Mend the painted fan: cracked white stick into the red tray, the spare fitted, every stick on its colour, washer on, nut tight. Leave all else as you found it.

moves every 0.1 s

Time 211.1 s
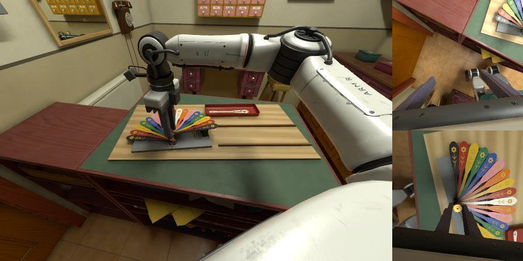C544 R475588340500600500530500596026e549522326 L396538270500600500591500540128e387485197 E476544

R500500500500500500492
R500500500500500500492
hold
R500500500500500500492
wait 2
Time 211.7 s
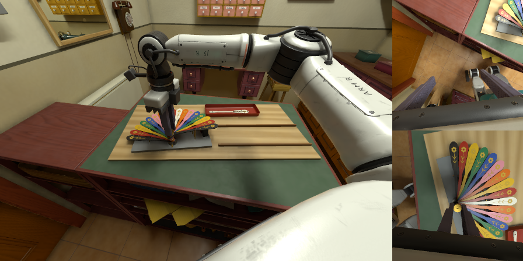C544 R475588340500600500530500596021e549522326 L396538270500600500591500540128e387485197 E476544

R500502500500504500500
R500503500500510500500
R500504500500521500500
R500504500500531500500
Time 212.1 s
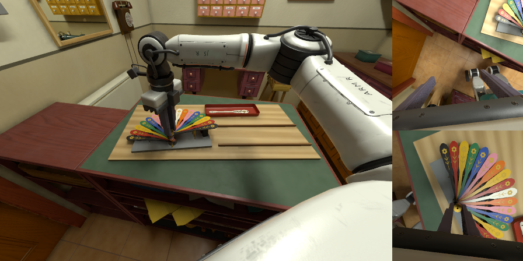C544 R475588340500600500551500586021e549522326 L396538270500600500591500540128e387485197 E476544

R500504500500535500500
R500504500499537500500e499495499
R500504500499537500500
R500504500500537500500
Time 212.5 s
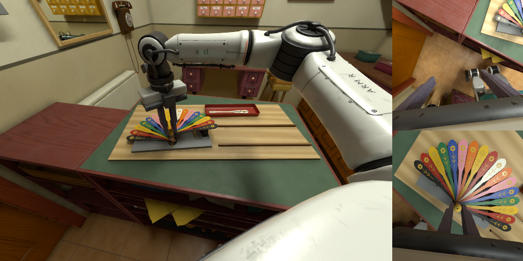C544 R475588340500600500588500547021e548520326 L396538270500600500591500540128e387486197 E476544

R500504500500537500500
R500504500500537500500
R500504500500537500500
R500504500500537500500
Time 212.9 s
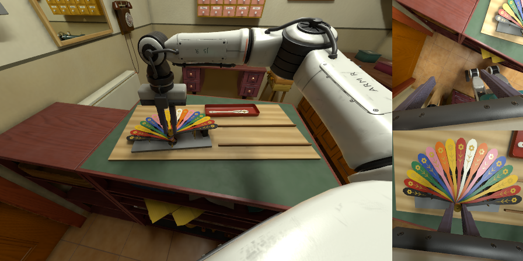C544 R475588340500600500600500493021e548519326 L396538270500600500591500540128e387486197 E476544

R500504500500537500500
R500504500500537500500e500494498
R500500500500500500500
R500500500
